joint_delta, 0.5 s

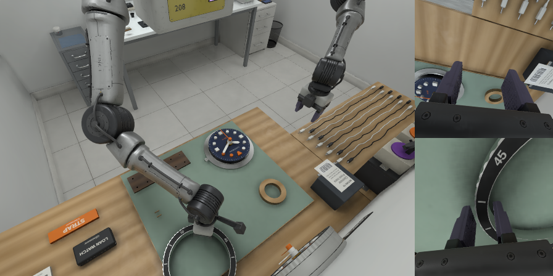R joints 37 28 -52 65 47 -76 -21, 549 -275 52, 0 0 -100, 73 -69 0, 29. L joints 73 49 -105 107 70 -68 -22, 451 248 191, 0 1 -100, 100 9 0, 60. Torso joints 569. Base. Camera 736 -409 756, -52 37 -77, 56 83 2

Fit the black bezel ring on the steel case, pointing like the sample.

R500500500500500500500471
